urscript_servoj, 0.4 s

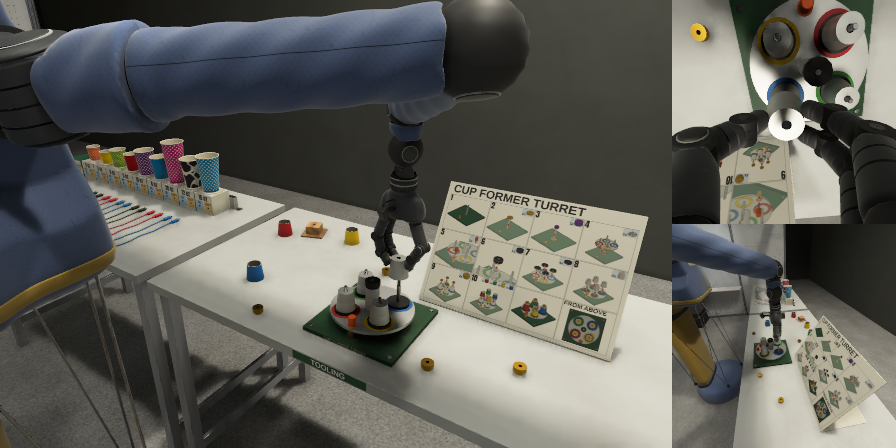R joints 105 65 -121 109 -71 0 53, 661 -488 172, 0 1 -100, 18 98 1, 30, tips 0 -27 176, 15 27 178, -15 25 178. Torso joints 837. Base. Camera -248 -944 710, 75 53 -40, 57 -82 -2
servoj([1.8292, 1.1307, -2.1143, 1.9062, -1.2404, 0.0011, 0.9295])
rq_move(205)
set_thumb([0.000, -0.027, 0.176])
set_index([0.015, 0.027, 0.178])
set_middle([-0.015, 0.025, 0.178])
set_torso([0.837])
set_base([0.000, 0.000, 0.0000])

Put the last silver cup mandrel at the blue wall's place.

servoj([1.7922, 1.1253, -2.1119, 1.8764, -1.2021, 0.0018, 0.9069])
rq_move(229)
set_thumb([0.000, -0.016, 0.173])
set_index([0.015, 0.018, 0.176])
set_middle([-0.015, 0.017, 0.176])
set_base([0.000, 0.000, -0.0001])
